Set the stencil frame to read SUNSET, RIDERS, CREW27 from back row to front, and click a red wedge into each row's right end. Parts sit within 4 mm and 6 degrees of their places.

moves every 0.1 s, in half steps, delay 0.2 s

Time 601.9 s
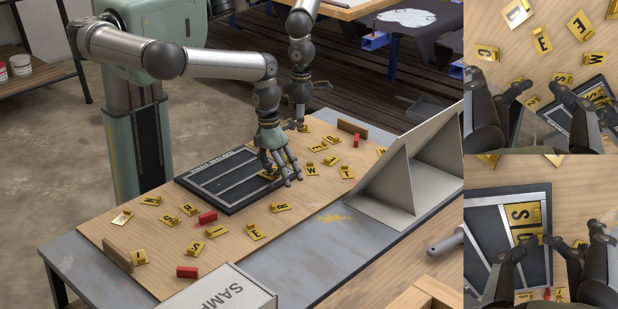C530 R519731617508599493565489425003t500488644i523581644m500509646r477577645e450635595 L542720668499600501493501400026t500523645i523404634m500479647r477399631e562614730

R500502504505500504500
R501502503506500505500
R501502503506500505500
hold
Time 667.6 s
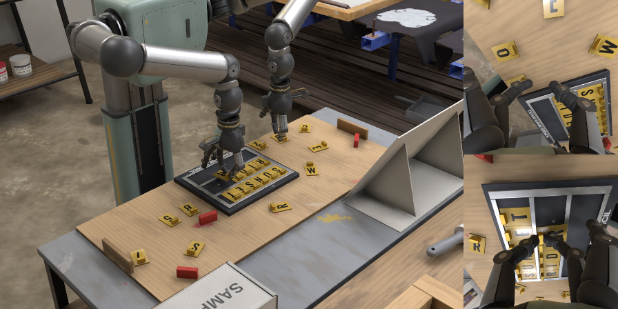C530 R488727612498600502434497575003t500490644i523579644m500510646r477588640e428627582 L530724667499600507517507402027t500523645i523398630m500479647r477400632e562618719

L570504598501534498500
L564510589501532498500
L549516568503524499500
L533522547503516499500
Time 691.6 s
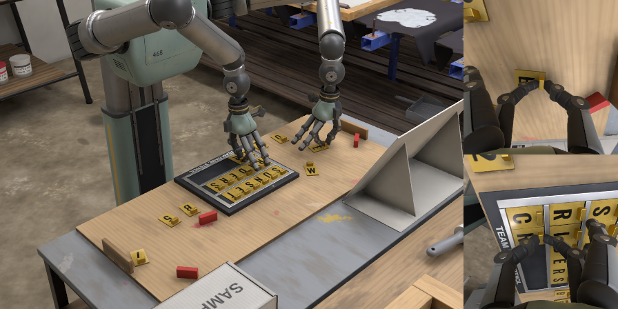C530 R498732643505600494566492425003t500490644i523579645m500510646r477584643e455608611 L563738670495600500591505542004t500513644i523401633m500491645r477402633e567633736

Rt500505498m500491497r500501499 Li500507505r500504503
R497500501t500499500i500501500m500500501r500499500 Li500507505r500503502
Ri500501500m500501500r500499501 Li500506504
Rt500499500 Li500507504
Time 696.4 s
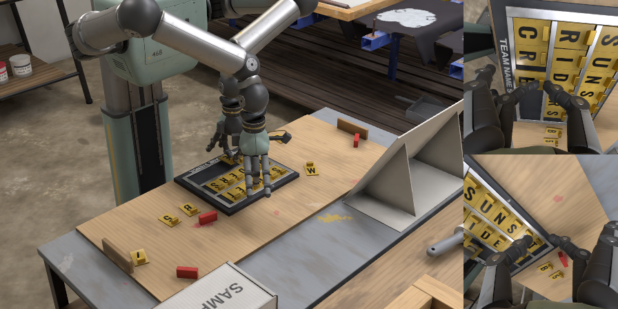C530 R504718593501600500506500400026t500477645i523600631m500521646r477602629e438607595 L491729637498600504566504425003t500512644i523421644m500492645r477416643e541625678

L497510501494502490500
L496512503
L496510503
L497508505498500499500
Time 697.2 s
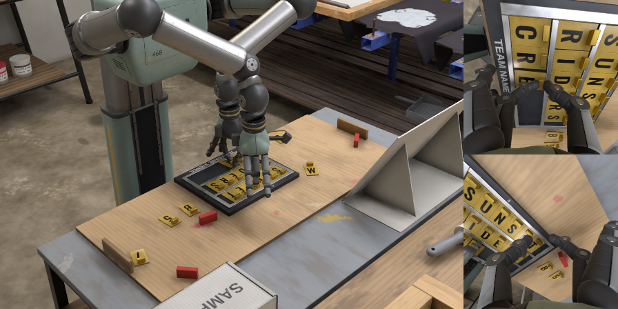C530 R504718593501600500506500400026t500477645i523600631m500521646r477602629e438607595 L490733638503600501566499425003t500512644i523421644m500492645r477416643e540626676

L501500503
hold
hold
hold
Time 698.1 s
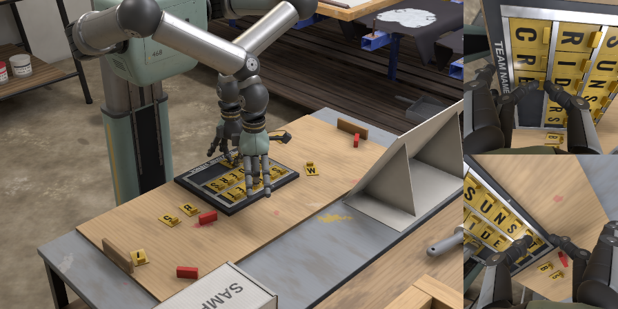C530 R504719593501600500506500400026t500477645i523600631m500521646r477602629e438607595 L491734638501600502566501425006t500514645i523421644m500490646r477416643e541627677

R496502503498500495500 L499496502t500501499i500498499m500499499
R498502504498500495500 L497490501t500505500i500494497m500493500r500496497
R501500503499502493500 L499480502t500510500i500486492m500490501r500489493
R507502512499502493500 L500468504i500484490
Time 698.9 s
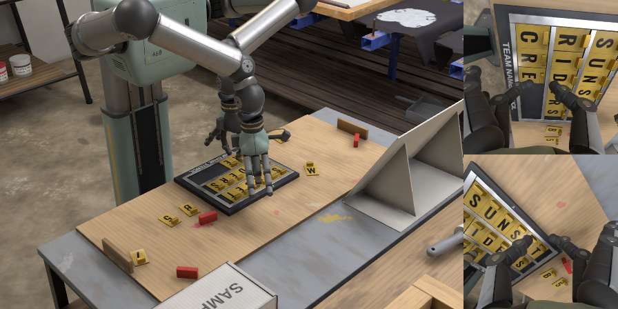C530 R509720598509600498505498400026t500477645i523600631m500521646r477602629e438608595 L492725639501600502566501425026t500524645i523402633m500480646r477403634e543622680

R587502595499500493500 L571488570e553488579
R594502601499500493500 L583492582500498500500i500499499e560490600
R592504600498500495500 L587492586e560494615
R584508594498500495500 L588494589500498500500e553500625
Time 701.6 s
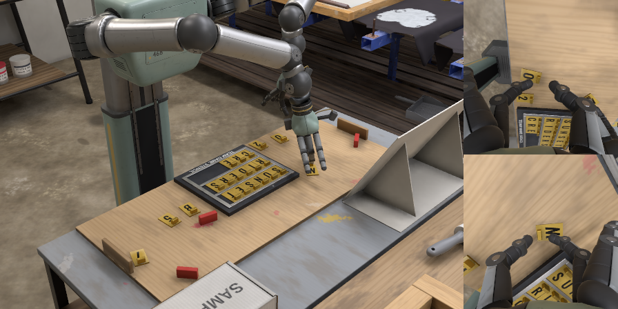C530 R548731639518598496505496400026t500477645i523600631m500521646r477602629e469629622 L538720684500600502567501426026t500523645i523398629m500479646r477398629e564622745

R496516500t500506500m500495500 L489498495
R497510501t500506500m500495500 L486500493499500502500
R497504501t500506500m500495500 L484500492
Rt500506500m500495500 L482500491
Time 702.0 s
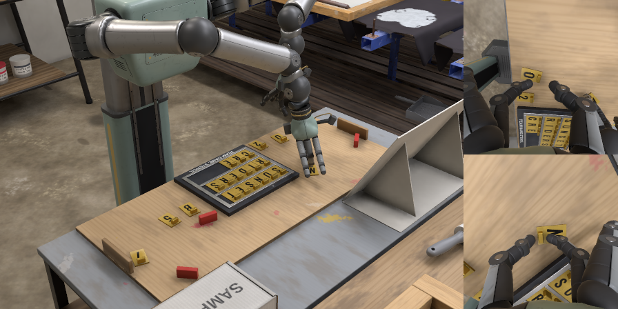C530 R547735639518598496505495400015t500483645i523600632m500516646r477602629e470632622 L537720684500600502567501426026t500523645i523398629m500479646r477398629e565622744

Rt500506500m500495500 L480500490
Rt500503500m500498500 L480500490
Rt500507496i500502498m500488495r500499502 L480502490499500502500
Rt500515492i500499501m500477488r500496503 L480502490
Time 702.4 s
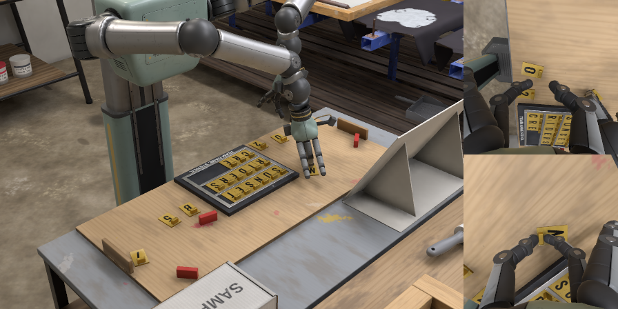C530 R548736639519598496505495400006t500488646i523600632m500512647r477602629e470632622 L533721682500600501567501426026t500523645i523398629m500479646r477398629e565621740

Rt500520488i500496504m500469481r500494505 L482500491
R497486501t500519489i500494505m500471482r500494505 L480500490
R496472500t500519490i500493505m500470483r500494505 L480500490499500502500
R496458500i500494505r500494505 L480500490
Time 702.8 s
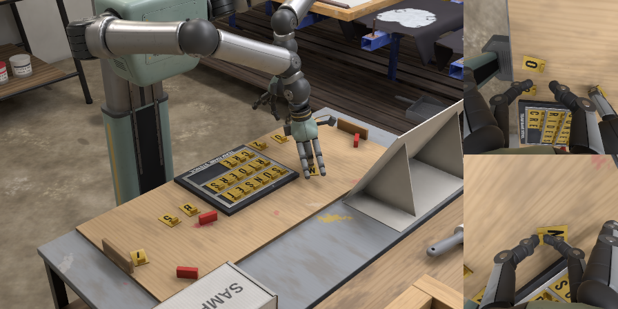C530 R548736639518598496505495400003t500490644i523597634m500510646r477598633e470631622 L530721679499600501567502426026t500523645i523398629m500479646r477398629e565622736

R494448499500502500500i500495503r500493505 L480500490
R481450498500512500500i500496502r500493504 L480500490
R464458496500524500500i500499501r500493504 L480500490497500501500
R435474491502544501500r500493504 L480502490
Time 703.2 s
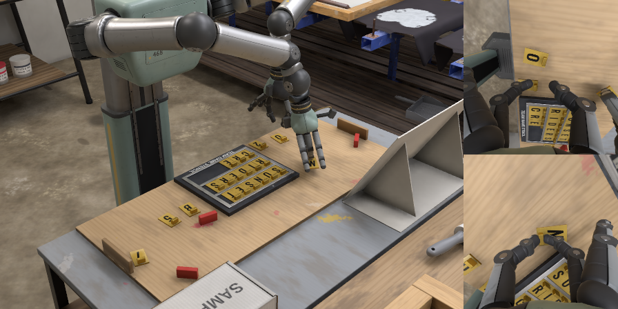C530 R547726639519598496503495400003t500490644i523588640m500511646r477591638e467625620 L526722677498600501567502426026t500523645i523398629m500479646r477398629e564621732

R408490489502566501500r500493504 L482502491
R384498486502582501500r500493504 L480500490e498494481
R370498484502592501500 L480500490e498494481
R366498482500594500500e458494453 L480500490499500502500e497498483
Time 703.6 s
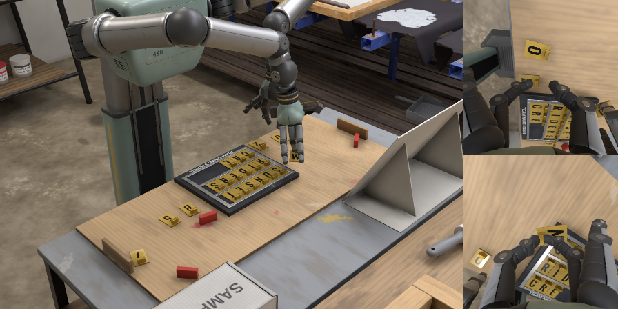C530 R531722637516598490464496407003t500490644i523588641m500511646r477583643e460622609 L522722675498600500567501426026t500523645i523398629m500479646r477398629e564621728

R366498482499596502500e462462473 L480500490
R372498485501600503500e463444484 L482500491
R384498486502598501500e465466481 L481502493
R410500488502596501500e475476488 L482508491
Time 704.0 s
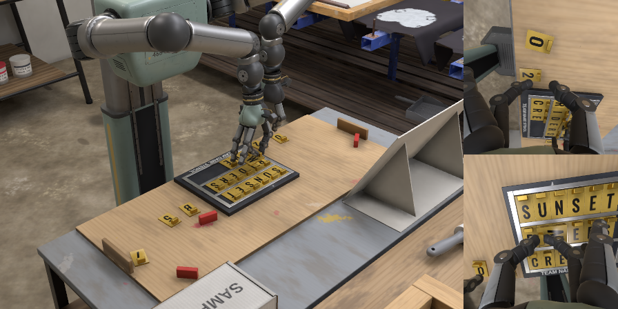C530 R502722633506598483411497454003t500490644i523588641m500511646r477579645e450615601 L519723673497600499567502426026t500523645i523398629m500479646r477398629e563621724

R436500489501600503500e486488493 L483512490499500502500
R467502495499598502500e495510491 L487518494
R486506498500592500500e500512496 L492524498
R496512500500576500500e504502502 L494526499
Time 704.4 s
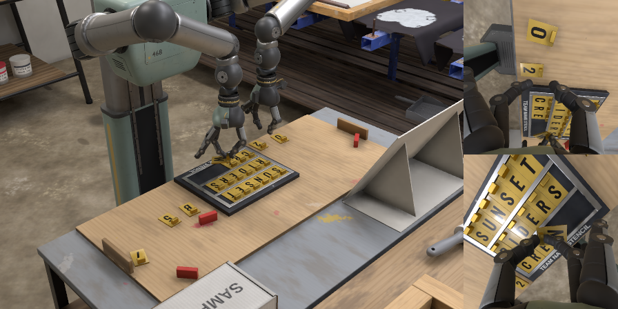C530 R485722630493599484404497526003t500490644i523588641m500511646r477579645e446614598 L515725671496600499567502426026t500523645i523398629m500479646r477398629e563622720

R497514501500560500500e506510501 L496524500
R497516501500542500500 L497520501
R498516499500522500500 L498512499
R498512499
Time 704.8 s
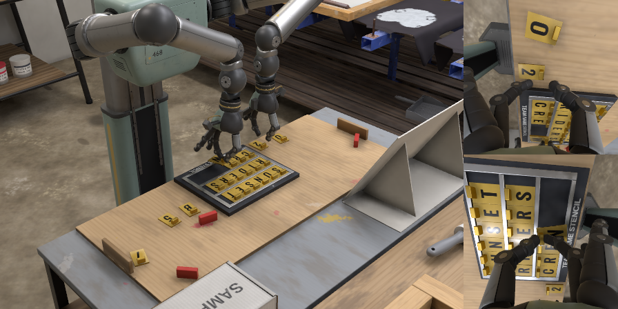C530 R484725631486599490430497572003t500490644i523588641m500511646r477579645e447616598 L515731670496600499567502426026t500523645i523398629m500479646r477398629e563626718

R497508501 L497500501
hold
R497500501
Rt500518491m500469482
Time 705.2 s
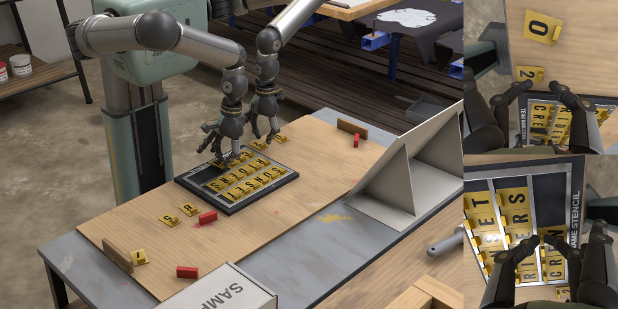C530 R484728630485598491435497576003t500490644i523588641m500511646r477579645e447618598 L515732670496600499567502426026t500523645i523398629m500479646r477398629e563627717

hold
hold
R498502499496504500500 L497510501t500496500m500503500r500499500
R496508498493506501500 L496520503t500495500m500505500
R497510501 L496520503t500495500
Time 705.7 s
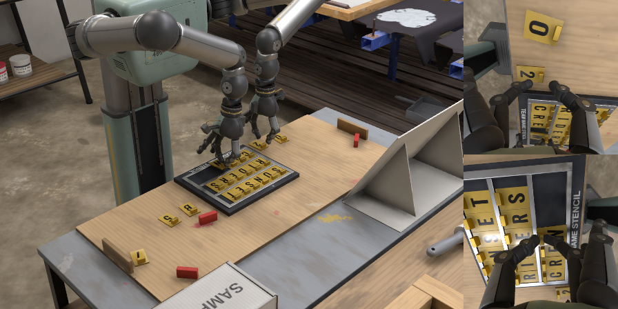C530 R484729630485598490436498577003t500490644i523588641m500510646r477579645e448618598 L515733670496600499567502426025t500522645i523398629m500480646r477397629e563627717

R497510501 L497514501t500495500m500505500
R496506503 L496510500t500495500m500505500
R496502505 Lt500495500m500505500
R496502505502500501500 L497500501t500495500m500505500
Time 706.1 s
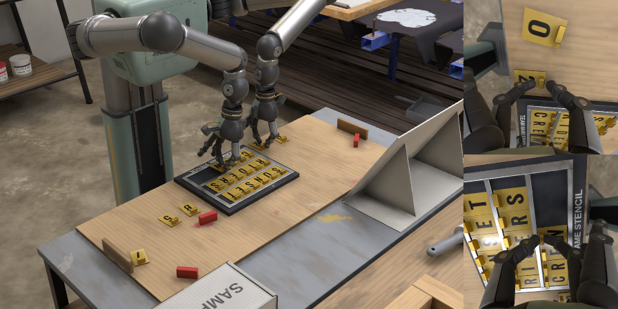C530 R484731630484598488437499578003t500490644i523588641m500510646r477579645e450619599 L515737671496600499567502426014t500517645i523398629m500485647r477397629e564630716

R498504504505500504500 Lt500495500m500505500
R500504500506500505500 Lt500497500m500505500
R500502500505500503500 Lt500496498m500506497
R500500500504500502500 Lt500489495i500504504m500518491r500503503
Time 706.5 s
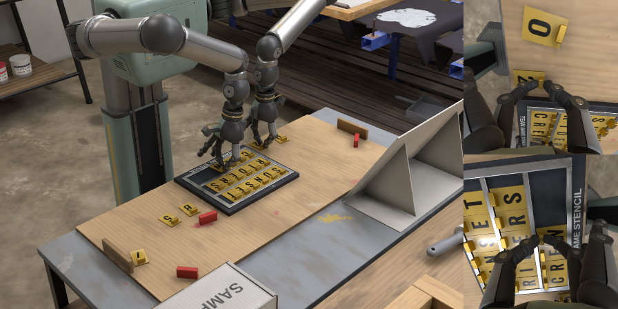C530 R484732631482598491437496577003t500490644i523588641m500510646r477579645e450621599 L514737671496600499567502426006t500513645i523398629m500489647r477397629e564630716

Lt500482491i500506505m500528484r500506505
Lt500480489i500506505m500529482r500508506
Lt500480490i500506505m500529483r500506505
Rt500514493i500501500m500476487 L498496499i500506505r500506505
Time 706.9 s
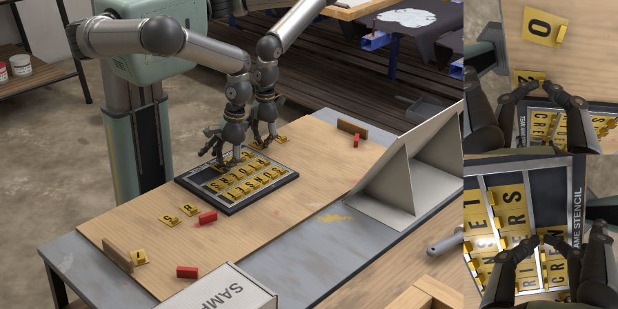C530 R485732631481598492437494577003t500490644i523588641m500510646r477579645e450621599 L514737671496600499567502426003t500511644i523403634m500491646r477403634e564630716

R497500501t500505498m500491497 L498488499i500507505r500507505
Rt500499500m500500501 L497474501
Rm500500499 L497458501
Rt500499500i500498501m500500499 L497450501i500504503r500504503
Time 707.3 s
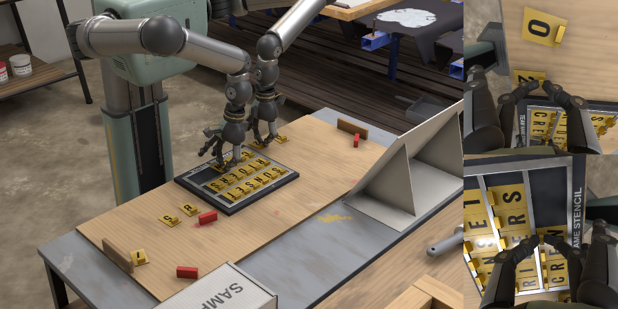C530 R485732631481598492437494577005t500490644i523588641m500512647r477579645e450621599 L515735671496600499567502426003t500511644i523410639m500491646r477410639e564629717

Rt500499500m500500499 L497450501i500505503r500505503
R497500501t500496500i500498502m500502499 L496460500i500504502r500504502
R497492501t500491500i500504498m500506499r500508496 L496476498i500501500r500500499
R497482501t500486501i500511492m500509500r500514492 L495488496i500501500r500501500
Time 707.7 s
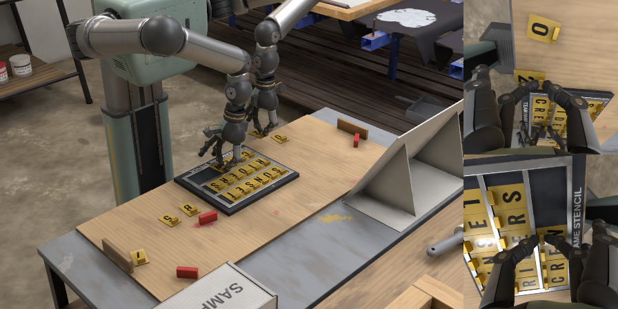C530 R485732631481598492437494577008t500488644i523586641m500514646r477579645e450621599 L514725671496600499567502426003t500511644i523415642m500491646r477416643e563623720

R496472498t500489501i500512491m500507501r500514492 L489496490i500503502r500504502
R495464493t500495501i500510492r500512492 L480498481i500505502r500506503
R486464478501502498500t500499500i500507494m500501500r500509493 L466498466498502499500e483492447
R475470459501504498500 L454498449e475492428
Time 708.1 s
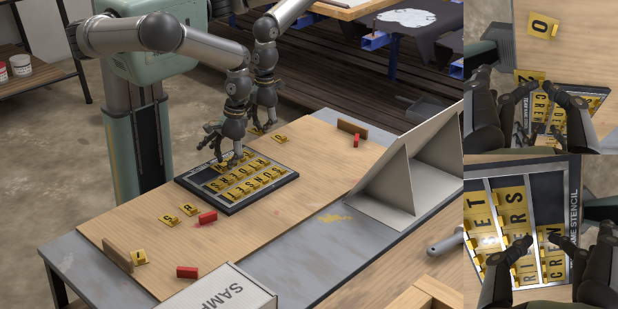C530 R484727630481598492437494577027t500477645i523598633m500521647r477594636e448618598 L513724668496600499568502426003t500511644i523417643m500491646r477418644e562622717

R460482432502508496500i500503497r500504497 L444498437i500503501r500503501e466498415
R448494410503510495500r500506494 L439498433e461500415
R439498395504510495500r500504497 L438498430e456502417
R436498389504510495500r500504497 L437498432498502499500e453504422
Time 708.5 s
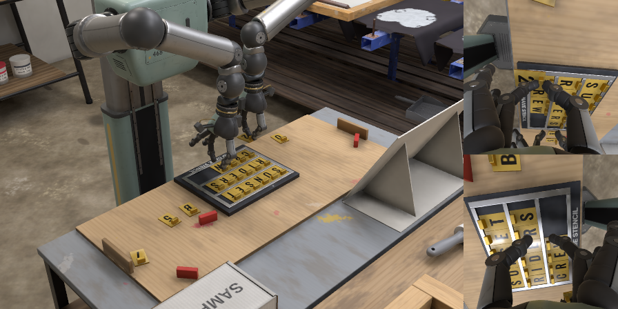C530 R477723616484599495441495581026t500477645i523602630m500521646r477599632e434614589 L502724655497600498567501426003t500511644i523422645m500491646r477422645e555620699

R437498387503512495500e397498461 L439498433e450504425
R438498390503512495500e401500470 L441498434e447504430
R438498390503510495500e407504477 L442502436
R435498386503510495500e409516481 L444506437
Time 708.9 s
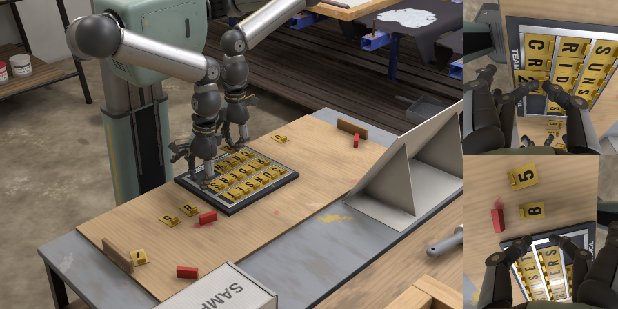C530 R464722592488599500448494585026t500477645i523602629m500521646r477602630e410614580 L489724640497600498566500425003t500511644i523422645m500491646r477423645e544621682

R438498385501512494500r500502498e413530482 L454510444498502499500
R435498386500512496500e424530488 L463514458
R436498389502512496500e440520495 L476516475
R439496393503512495500e456514499 L489514490
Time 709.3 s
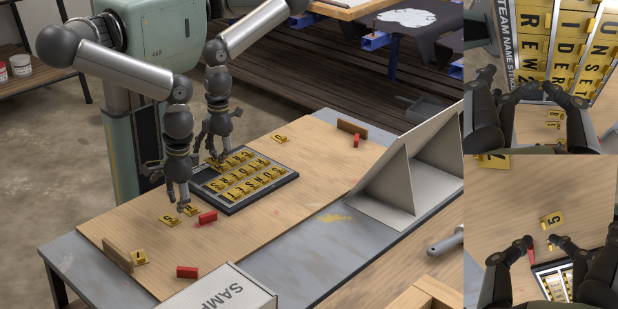C530 R450723566492600503455494589026t500477645i523602629m500521646r477601631e390618576 L479726627498600498565500424003t500511644i523422645m500491646r477423645e533623671

R445500398501510494500e466524497 L498510499
R449506407500508496500e478532494 L499506502
R458516426499508497500 L501504503
R470522448499506497500
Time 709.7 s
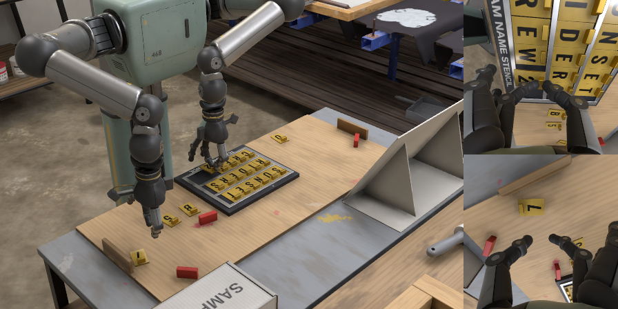C530 R437723543497600506461494592026t500477645i523602629m500521646r477601631e381623575 L477729625498600497566499424003t500511644i523422645m500491646r477423645e531625669

R485524475
R495522493
R499518502e504522495
R500512504e502522496
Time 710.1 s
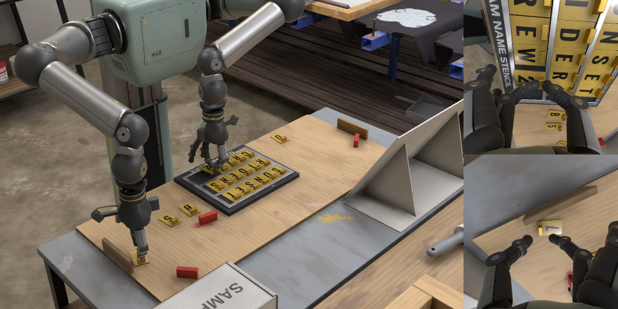C530 R433729535498600506464494593026t500477645i523602629m500521646r477601631e382627575 L477729625498600497565499424003t500511644i523422645m500491646r477423645e531626669

hold
hold
hold
R501498503
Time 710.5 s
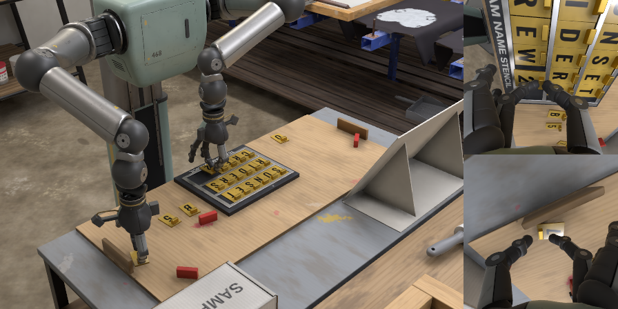C530 R433731535498600505464494593026t500477645i523602629m500521646r477601631e381630574 L477729625498600497565499424003t500511644i523422645m500491646r477423645e531626669

R501498503
hold
L499498502
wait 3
R502496505 L502498505
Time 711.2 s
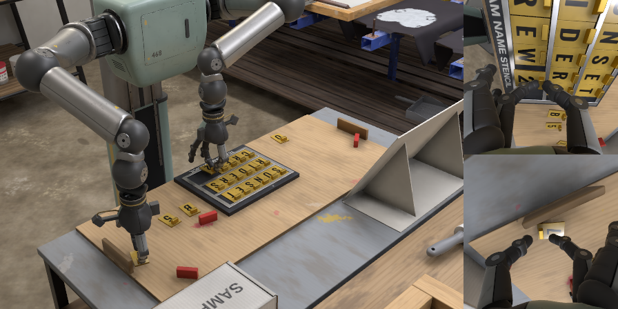C530 R433731535498600505464494593026t500477645i523602629m500521646r477601631e381630574 L477729625498600497565499424003t500511644i523422645m500491646r477423645e531626669

R504496506 L504498506
hold
hold
hold
R500508504500502500500t500502500m500498500r500502498 L500504500499500497500
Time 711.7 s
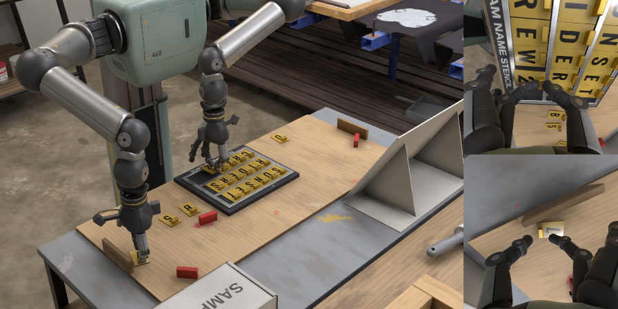C530 R434731535498600505464494593026t500477645i523602629m500521646r477601631e381630574 L478729626498600497565499424003t500511644i523422645m500491646r477423645e531626669

R500520504498502499500t500505500m500496500 L500508500497500496500
R501520503 L499510502m500530482
R501514503t500505500m500496500r500502498 L501508503
R502508505t500505500m500496500 L500506504
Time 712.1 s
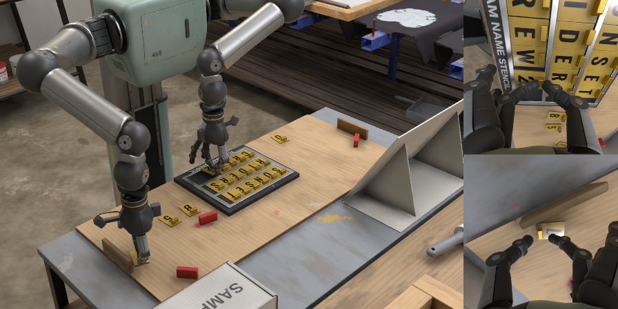C530 R433734535499600505465495593022t500480645i523602629m500519646r477601631e382631574 L477731625499600496565498424003t500511644i523422645m500491646r477423645e530626668

R500502504500502500500t500505500m500496500 L499504506
Rt500505500m500496500 L500502509502500501500
Rt500505500m500496500 L501502507505500504500
Rt500505500m500496500 L503502504506500505500
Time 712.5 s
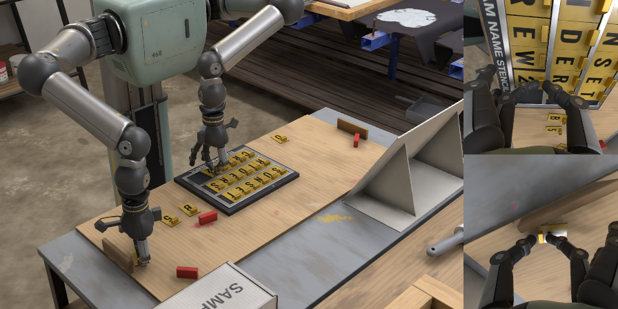C530 R434736535499600505465495594012t500485645i523602629m500515646r477600632e382632574 L477732626499600496565498424003t500511644i523422645m500491646r477423645e531627668

Rt500505500m500496500 L504502502505500504500
Rt500503499m500495498
Rt500510495i500497503m500483492r500499500 L501498503502500501500
Rt500517491i500495505m500473485r500497503
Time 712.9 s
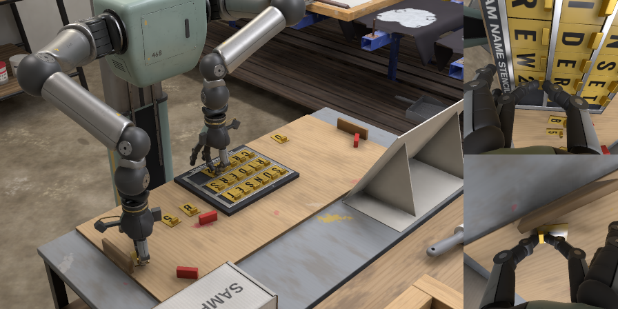C530 R434736535499600505465495594006t500489645i523602629m500512647r477600632e382632574 L478733626496600500566502425003t500511644i523422645m500491646r477423645e532629669

Rt500519489i500494505m500470483r500494504
R501498503t500519490i500494505m500470483r500495504 Lt500486493m500523487
Ri500494505r500494504 L500500504t500495498m500508497
Ri500493505r500493504 Lt500501500m500500501
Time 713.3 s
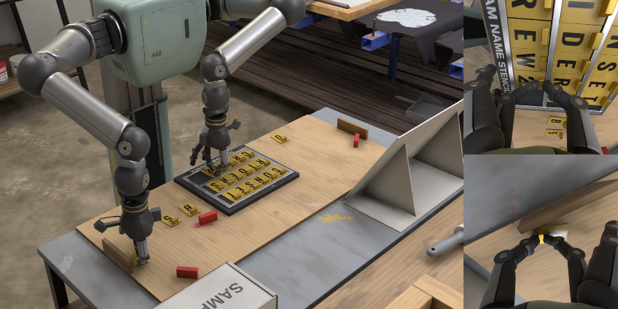C530 R434736535499600505465495594003t500490644i523597634m500511646r477594636e382632574 L478733626496600501566503425003t500511644i523422645m500491646r477423645e531629669

Lm500499500
Ri500495504r500494504 Lt500501500
Ri500494503r500493504 Lm500500499
Lt500502499m500498499
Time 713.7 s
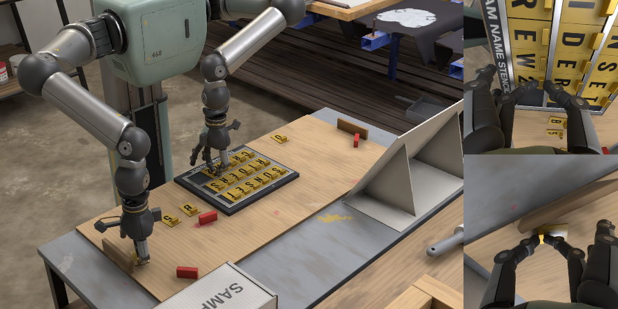C530 R434736535499600505465495594003t500490644i523590639m500511646r477587640e382632574 L478733626496600501566503425007t500513645i523422645m500489647r477423645e531629668

Ri500496502r500497501 Lt500507500i500492496m500492500r500492496
Ri500495503r500498501 Lt500512500i500486492m500489500r500486493
Ri500494503r500497501 L501498503t500510500i500486492r500486492
Lt500506500i500487492r500487491
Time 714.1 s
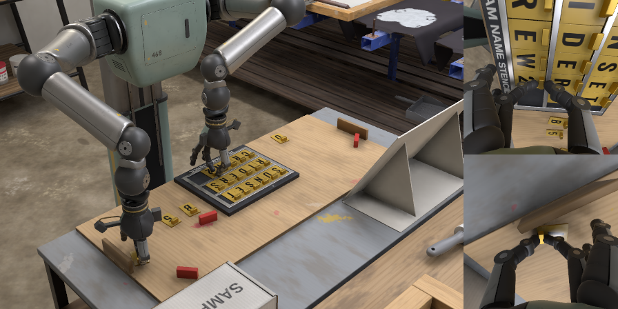C530 R434736535499600505465495594003t500490644i523585642m500511646r477581644e382632574 L478733626496600501565503425015t500517644i523419643m500485646r477419644e531629669

Lt500502500i500490493r500487491
R498496504 Li500491494r500491493
R498486504 Li500493495r500494495
R501472503 Lr500497497
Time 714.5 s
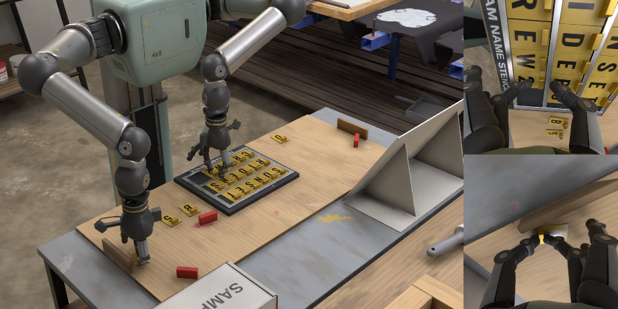C530 R434736535499600505465495594003t500490644i523579645m500511646r477578645e382632574 L478733626496600501565503425029t500524645i523403634m500478646r477402633e532629669

R503458504
R501448507 Li500499499
R506448516499498502500 L500490504
R512458530499496502500 L500480504
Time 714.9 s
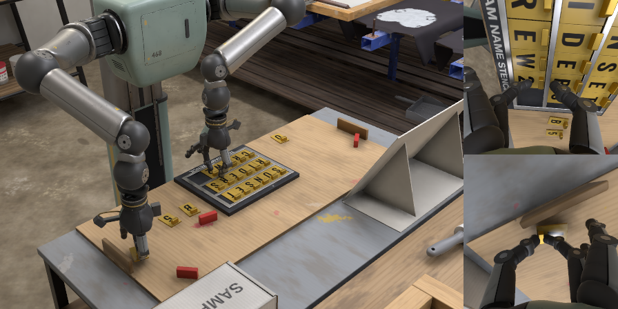C530 R434730535499600505465495594003t500490644i523579645m500511646r477578645e380629575 L478733626496600501565503425029t500524645i523399631m500478646r477398629e532629669

R525474554500494500500 L503470504
R535488579500490500500 L508464506
R542496598500488500500e506490501 L523464513500496500500
R547498609500488500500 L545472522500492500500
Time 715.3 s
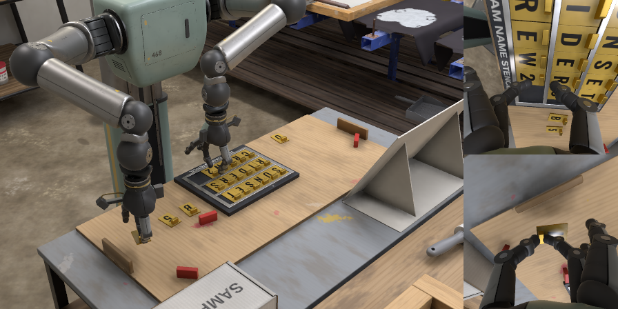C530 R438722544498600504462495592003t500490644i523579645m500511646r477578645e378626575 L478729626496600501565503424029t500524645i523399630m500478646r477398629e533625670

R553498616498486499500 L576482532500488500500
R553498615501486498500 L599494543500486500500
R553496616501486498500 L618498550503484499500e568492580
R549498615500486500500 L625498554503482499500e564490589
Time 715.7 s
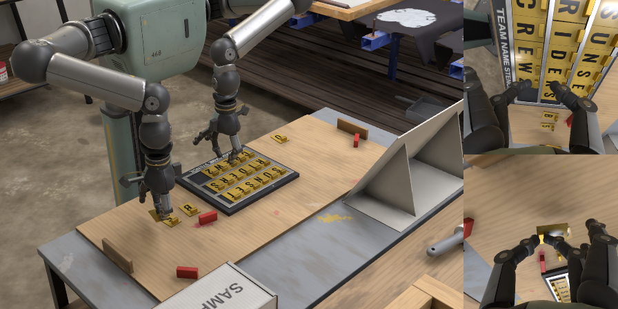C530 R448722567498600503453497588003t500490644i523579645m500511646r477578645e383625575 L491724631496600500571503429029t500524645i523399630m500478646r477398629e544623682

R549498615500486500500 L627498555501480498500e559496593
R551498616501486498500 L629500555503480499500e552502594
R550500613501486498500 L629498555503480499500e542502592
R547506609501486498500 L629498555503480499500e534500590
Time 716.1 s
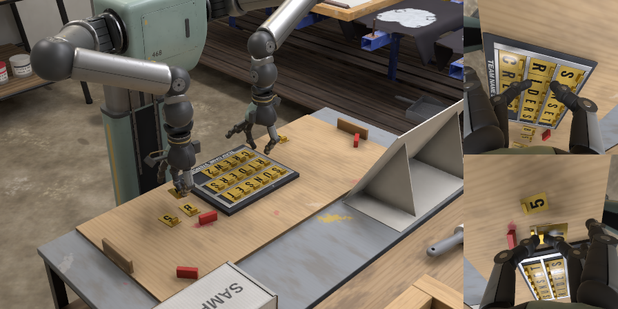C530 R459722592498600502444497583003t500490644i523579645m500511646r477578645e397623575 L518724643496600501580504440029t500524645i523399630m500478646r477398629e557621702

R541510591500488500500 L627500555501482498500
R531514570500492500500e569506513 L625500554501482498500
R518516546501494498500e546506511 L625498554503480499500
R508516526 L626498552503480499500
